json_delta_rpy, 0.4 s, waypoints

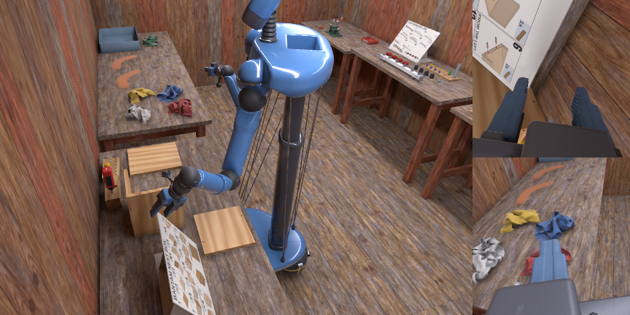R 408 -558 417, 67 -69 -27, -72 -70 0, 0. L 400 609 317, 56 5 -82, 67 56 49, 50. Base. Camera 26 1539 1300, 7 -80 -60, -100 -10 2

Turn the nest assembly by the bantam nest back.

{"right": {"position": {"x": 0.1, "y": -0.1, "z": -0.1}}, "left": {"position": {"x": 73.3, "y": -39.0, "z": -4.8}, "rotation": {"roll": 8.4, "pitch": 7.2, "yaw": -26.2}}, "base": {"forward": 0.0, "left": 0.2, "turn_left": 0.0}}
